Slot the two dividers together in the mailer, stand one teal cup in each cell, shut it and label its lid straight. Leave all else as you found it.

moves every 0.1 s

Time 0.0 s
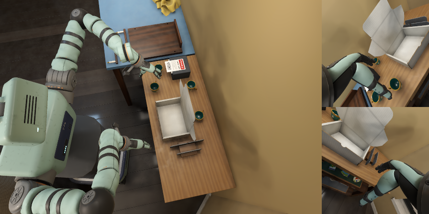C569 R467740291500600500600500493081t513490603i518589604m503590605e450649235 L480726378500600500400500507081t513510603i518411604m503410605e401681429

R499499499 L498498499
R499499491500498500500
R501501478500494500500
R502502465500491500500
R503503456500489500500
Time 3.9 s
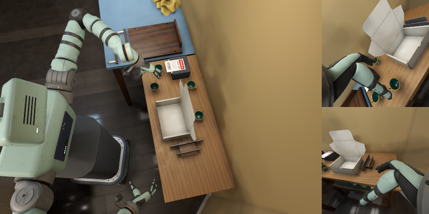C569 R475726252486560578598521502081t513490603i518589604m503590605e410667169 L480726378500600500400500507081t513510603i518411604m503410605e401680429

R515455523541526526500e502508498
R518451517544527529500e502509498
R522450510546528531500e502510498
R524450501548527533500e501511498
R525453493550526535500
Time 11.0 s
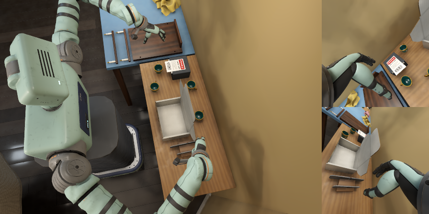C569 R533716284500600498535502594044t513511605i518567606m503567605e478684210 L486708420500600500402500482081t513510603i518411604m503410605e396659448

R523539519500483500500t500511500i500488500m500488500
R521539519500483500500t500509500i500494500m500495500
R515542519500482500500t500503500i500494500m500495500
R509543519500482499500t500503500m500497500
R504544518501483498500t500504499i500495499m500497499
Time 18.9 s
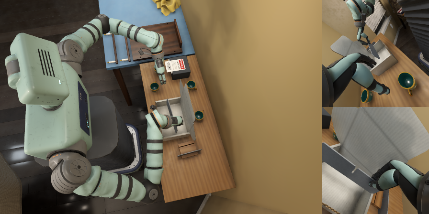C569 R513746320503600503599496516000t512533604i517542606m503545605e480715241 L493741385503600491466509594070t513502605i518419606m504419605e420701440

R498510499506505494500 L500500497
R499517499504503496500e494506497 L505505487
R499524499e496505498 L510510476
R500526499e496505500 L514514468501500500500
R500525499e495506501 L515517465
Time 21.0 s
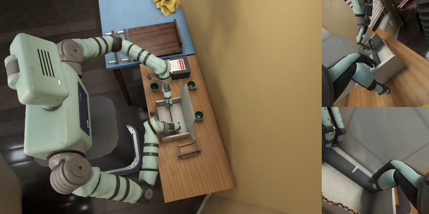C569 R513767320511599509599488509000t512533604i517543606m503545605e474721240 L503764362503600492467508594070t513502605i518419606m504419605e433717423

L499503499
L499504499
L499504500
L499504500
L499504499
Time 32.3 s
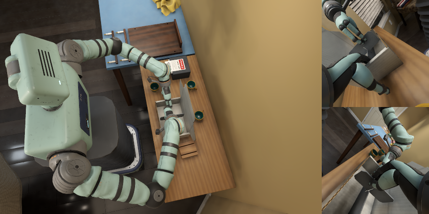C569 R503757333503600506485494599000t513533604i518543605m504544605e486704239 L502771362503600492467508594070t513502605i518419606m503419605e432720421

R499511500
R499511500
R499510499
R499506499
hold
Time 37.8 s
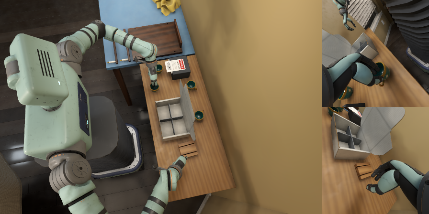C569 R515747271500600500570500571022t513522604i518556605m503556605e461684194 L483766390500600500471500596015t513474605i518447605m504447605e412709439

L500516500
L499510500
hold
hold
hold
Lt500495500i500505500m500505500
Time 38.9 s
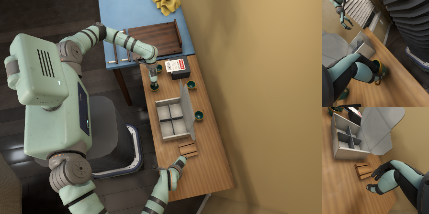C569 R515747271500600500570500571022t513522604i518556605m503556605e461684194 L483769390500600500472500596002t513469605i518454606m504454606e412711437

Lt500495498i500504498m500501499
Lt501490496i499506497m500501498
Lt501485494i499506496m500502497
Li500504497
L499492499t502487495i500505497
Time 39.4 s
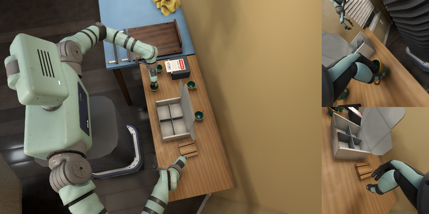C569 R515747271500600500570500571022t513522604i518556605m503556605e461684194 L483769390500600500472500596000t513467604i518455605m503454605e412711437

L499479499
L500470496t501489496i499508497m500504498
L502469488499499500500
L505470478497497500500
L507471466495496500500
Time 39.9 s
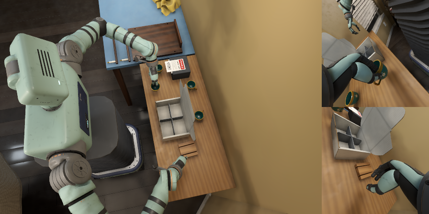C569 R515747271500600500570500571022t513522604i518556605m503556605e461684194 L485754383500600497469503595000t513466604i518454606m503454605e415705440

L510473457495496499500
L511477452496496499500e525510487
L512483449497496499500
L513491448499497499500
L513496448501499500500
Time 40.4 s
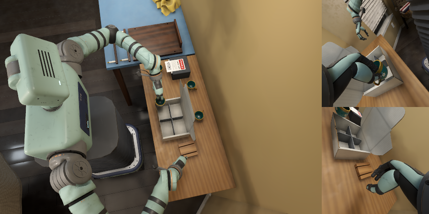C569 R515747271500600500570500571022t513522604i518556605m503556605e461684194 L492746355501600493463507593000t513466604i518454606m503454605e429710432

L514499447502500500500
L515501447503501500500
L515502447503501500500e536508457
L513503453503501500500
L511502463503501500500
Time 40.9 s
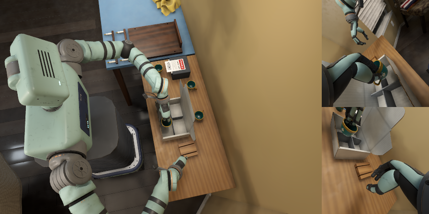C569 R515747271499600500570500571022t513522604i518556605m503556605e461684194 L499747327500600499464501593000t513466604i518454606m503454605e450713411

L507501476
L502500490500500500500
hold
hold
hold
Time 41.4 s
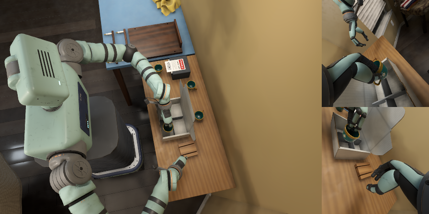C569 R515747271500600500570500571022t513522604i518556605m503556605e461684194 L501748323500600500465500594000t513466604i518454606m503454605e454713405

hold
hold
L499499502t501491497i499509496
hold
hold
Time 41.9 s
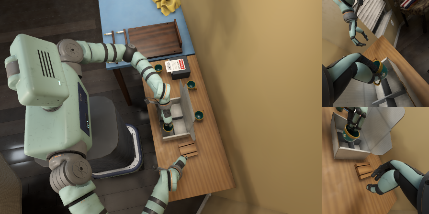C569 R515747271499600500570500571022t513522604i518556605m503556605e461684194 L501748323500600500465500594000t513467604i517455605m503454605e453713405

L499498501
hold
L499500501
L499507501
L499516500
L499519500
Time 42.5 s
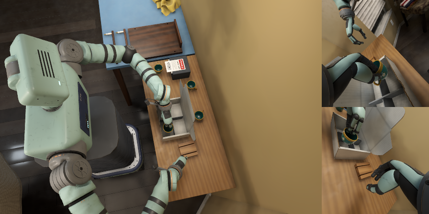C569 R515747271500600500570500571022t513522604i518556605m503556605e461684194 L501753323500600500465500594000t513467604i517455605m503454605e452715404

L498520501
L498520501
L499520501
L499517501
L499515500
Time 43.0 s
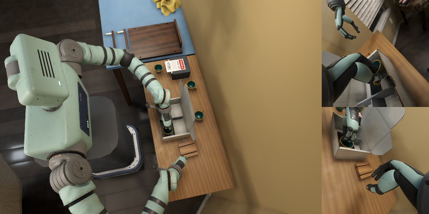C569 R515747271500600500570500571022t513522604i518556605m503556605e461684194 L501765323500600500465500594000t513467604i517455605m503454605e449720402

L499512500
L499507501
L499503501
hold
Lt500490496
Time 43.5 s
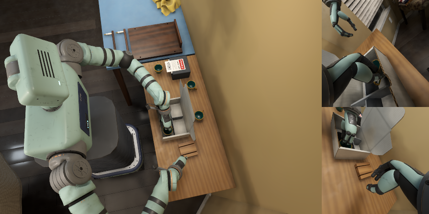C569 R515747271500600500570500571022t513522604i518556605m503556605e461684194 L501768323500600500465500594000t513467604i517455605m503454605e448722401

hold
Lt500492497i500506498m501503499
L499499501t500497499i500502499m500501499
L499500501t500501500i500499500m500499500
Lt500501500i500499500m499498500
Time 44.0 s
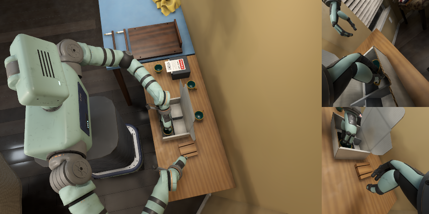C569 R515747271500600500570500571022t513522604i518556605m503556605e461684194 L501768323500600500465500594002t512468604i517454605m503453605e448722401

Lt500502500i500498500m500498500
Lt500502500i500498500m500497500
Lt500505500i500494500m500495500
hold
L499496500i501496500
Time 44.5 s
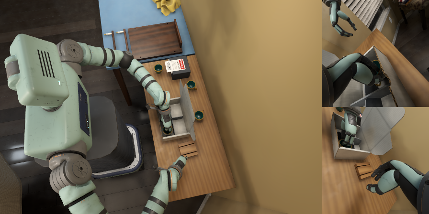C569 R515747271500600500570500571022t513522604i518556605m503556605e461684194 L501768323500600500465500594012t512473604i517448605m503448605e448722401

L498489501i501498500
L498482501
L499475501m501499500
L499470502
L499469509500498499500e503489511
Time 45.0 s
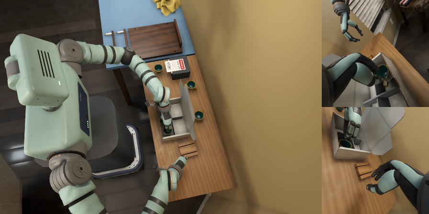C569 R515747271499600500570500571022t513522604i518556605m503556605e461684194 L501756324500600500464500593014t512474604i518447605m504447605e450718404

L500471520500496498500e498490517
L499482534501493498500e489492526
L499493545501490497500e480496531
L500499550501489497500e474498531
L501501551500489497500
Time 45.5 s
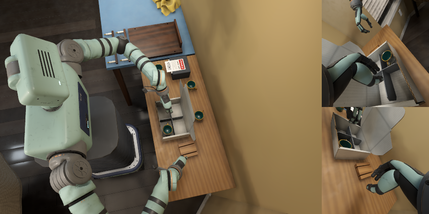C569 R515747271500600500570500571022t513522604i518556605m503556605e461684194 L502750346506600502449501586014t512474604i518447605m504447605e442714418

L502504551498489498500
L503507550497489499500
L504511550494490500500
L505513549492490501500
L510515548492490502500
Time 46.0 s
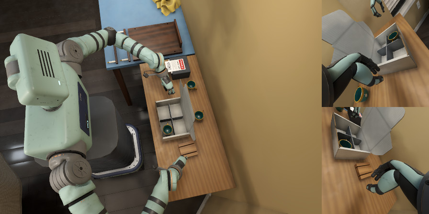C569 R515747271500600500570500571022t513522604i518556605m503556605e461684194 L505756373506600492433510574014t512474604i518447605m504447605e426713431

L516515545493490502500
L525512538496490503500
L535508529501491503500
L543503518506493502500
L546499509509494502500
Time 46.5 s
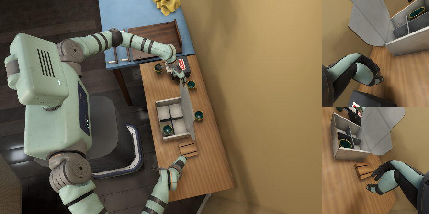C569 R515747271500600500570500571022t513522604i518556605m503556605e461684194 L524762390502600492422507562014t512474604i518447605m504447605e433712428

L540497504508495502500
L530497502507497501500
L516497500
L504497499
hold
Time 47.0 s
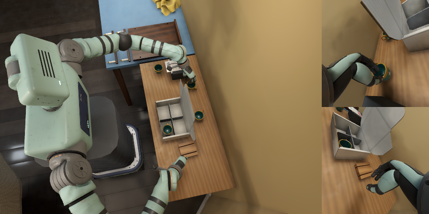C569 R515747271500600500570500571022t513522604i518556605m503556605e461684194 L535761391500600499419501559014t512474604i518447605m504447605e446709420

L499498500501500500500
hold
L499500499
L499507499500499500500
L499513499
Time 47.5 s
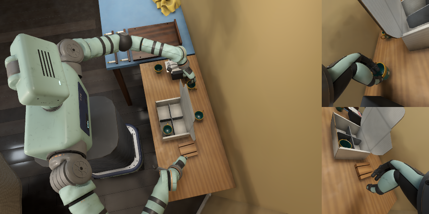C569 R515747271500600500570500571022t513522604i518556605m503556605e461684194 L535764390500600500419500558014t512474604i518447605m504447605e446709419

L499516499
L499515500
L499508500
hold
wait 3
L498498500
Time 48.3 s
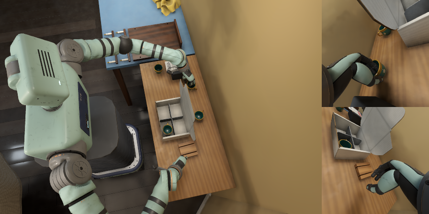C569 R515747271500600500570500571022t513522604i518556605m503556605e461684194 L535769390500600500419500558014t512474604i518447605m504447605e446712416

hold
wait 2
Lt500496500i500504500m500504500
hold
Lt500496500i500505500m500504500
Lt500496500i500505500m500504500
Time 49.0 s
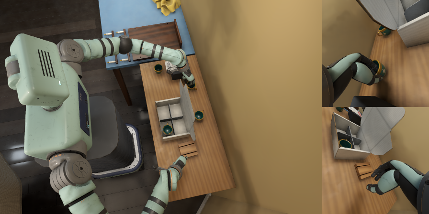C569 R515747271500600500570500571022t513522604i518556605m503556605e461684194 L535769390500600500419500558008t513471604i518450605m504450605e446712417

Lt500496500i500505500m500504500
L499498500t500496500i500505500m500504500
Lt500501500i500501500m500505500
Lt500499500i500501499m500503500
Lt501494498i500504498m500500499
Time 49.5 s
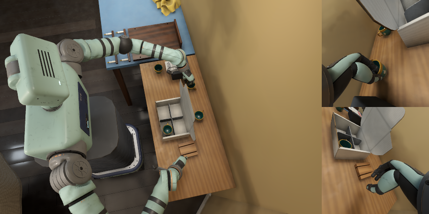C569 R515747271500600500570500571022t513522604i518556605m503556605e461684194 L535769390500600500419500558002t512470605i518455606m504455606e446712417

Lt501488496i499507497m500500498
Lt501486495i499509497m500502498
hold
L499491500
L499479500
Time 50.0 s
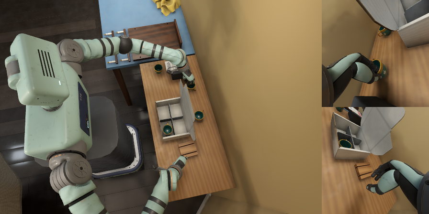C569 R515747271499600500570500571022t513522604i518556605m503556605e461684194 L535768390500600500419500558000t512467604i517456605m504454605e446711417

L494473500500501501500m500504498
L485472500
L473477499500502502500
L461482498500503504500
L453486496500504504500
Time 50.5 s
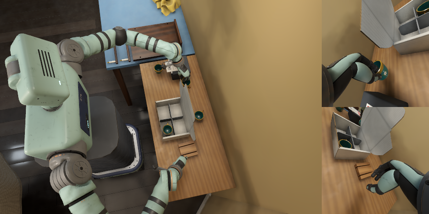C569 R515747271499600500570500571022t513522604i518556605m503556605e461684194 L524756390497600501420497561000t512467604i517456605m504454605e438706428

L449487494499504504500
L454485486499505503500
L464482473499506501500
L480483461499506498500
L498487454499506496500
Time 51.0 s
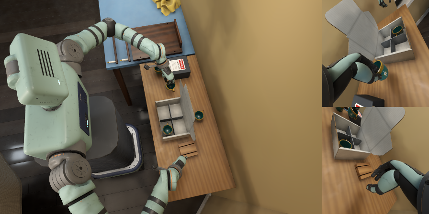C569 R515747271500600500570500571022t513522604i518556605m503556605e461684194 L503748379496600501427496568000t512467604i517456605m504454605e428703436

L511492451499507497500e527514477
L517498451499506498500
L518502457499505499500
L515503466500504499500
L509502478500503499500
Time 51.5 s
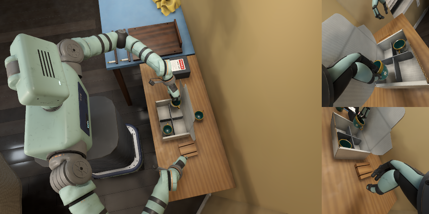C569 R515747271499600500570500571022t513522604i518556605m503556605e461684195 L512747354499600501434499575000t512467604i517456605m504454605e443709422

L503500491
hold
hold
hold
hold
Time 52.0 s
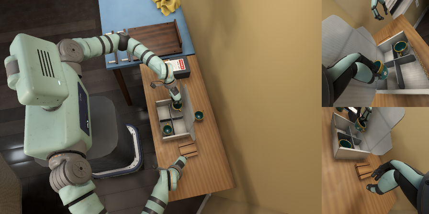C569 R515747271500600500570500571022t513522604i518556605m503556605e461684194 L512748352500600500435500576000t512467604i517456605m504454605e445709420

L499507500
L498517500499500500500
L498520501
L499520501
L499520500
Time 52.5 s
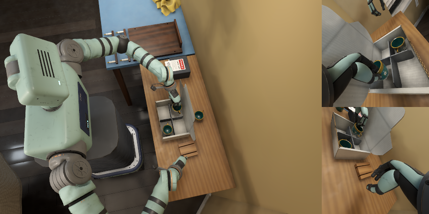C569 R515747271500600500570500571022t513522604i518556605m503556605e461684194 L512755352500600500435500576000t512467604i517456605m504454605e443713418

L498521500
L499518500t503489496m500505498
L499515500
L499512501
L499508500
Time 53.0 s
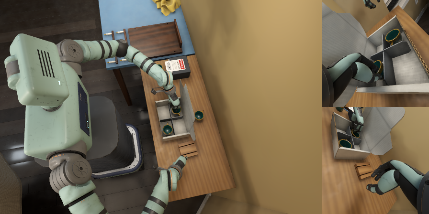C569 R515747271500600500570500571022t513522604i518556605m503556605e461684194 L512767352500600500435500576000t513467604i517456605m504454605e441718415

hold
hold
L499499501
hold
Lt501491497i500506498m500503498
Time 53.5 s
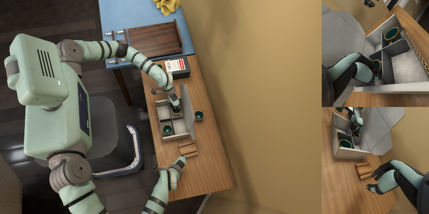C569 R515747271500600500570500571022t513522604i518556605m503556605e461684194 L512768352500600500435500576000t513467604i517456605m504455605e441718415

L499499500t500497499i500502499m500501499
L499500500t500501500i500499500m500499500
Lt500501500i500498500m500499500
L499500500t500501500i500498500m500498500
L499499500t500502500i500497500m500497500
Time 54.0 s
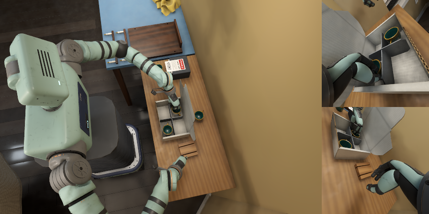C569 R515747271500600500570500571022t513522604i518556605m503556605e461684194 L512769352500600500435500576003t513469605i518454606m503453605e441719415

Lt500506500i500493500m500494500
L499497501t500505500
L499495501t500503500
L499489500
L499481500
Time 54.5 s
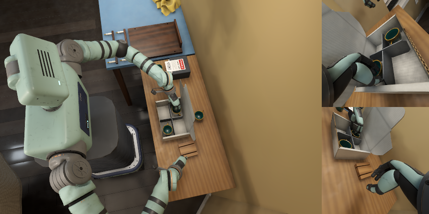C569 R515747271500600500570500571022t513522604i518556605m503556605e461684194 L512767352500600500435500576014t512474605i518447605m503447605e441718416

L499472501
L498466503
L494470514
L489479527500501500500
L484492539500503500500
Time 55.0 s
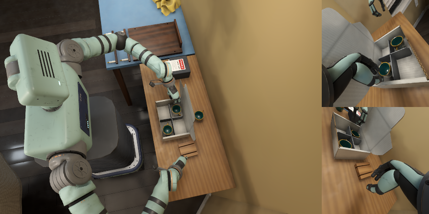C569 R515747271499600500570500571022t513522604i518556605m503556605e461684194 L510752358500600500435500576015t512474605i518447605m503447605e440710424

L481502548500503500500e471495525
L480507551500503500500
L480507551500503500500
L480507550500503500500
L480508550500503501500
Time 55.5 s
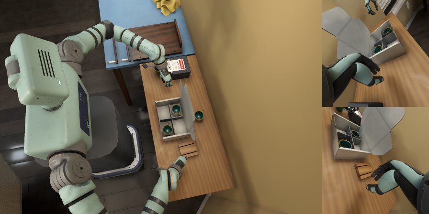C569 R515747271500600500570500571022t513522604i518556605m503556605e461684194 L500756386501600499440501580015t512474605i518447605m503447605e422706437

L480507550500503501500
L481507550501503500500
L481507550501503500500
L481507548500503500500
L484506539500503500500
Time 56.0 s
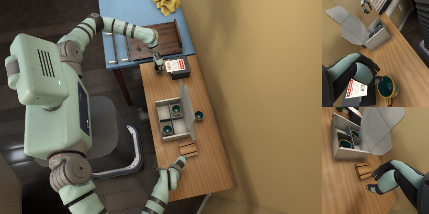C569 R515747271500600500570500571022t513522604i518556605m503556605e461684194 L490760414501600499445501583015t512474605i518447605m503447605e409701443

L488504529
L493501515501501500500
hold
hold
hold
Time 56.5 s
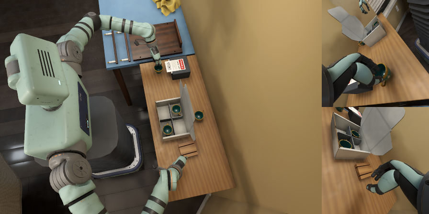C569 R515747271500600500570500571022t513522604i518556605m503556605e461684194 L487762422501600500446501584015t512474605i518447605m503447605e406701444

hold
hold
hold
L500499499
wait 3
L499506500500500501500
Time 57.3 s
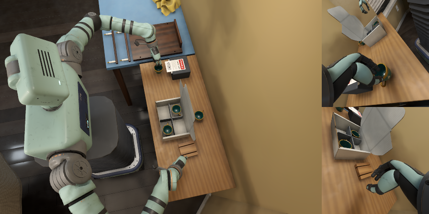C569 R515747271500600500570500571022t513522604i518556605m503556605e461684194 L487762421500600500446500584015t512474605i518447605m503447605e406701443

L499514500
L499516500
L499514499
L499508499
hold
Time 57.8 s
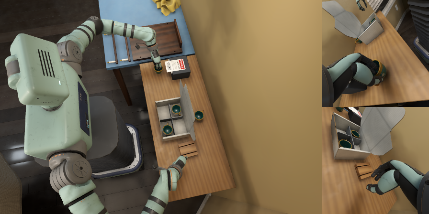C569 R515747271500600500570500571022t513522604i518556605m503556605e461684194 L487770421500600500446500584015t512474605i518447605m503447605e408705441

hold
hold
Lt500494500i500506500m500504501
hold
Lt500494500i500506500m500505500
Lt500495500i500506500m500506500
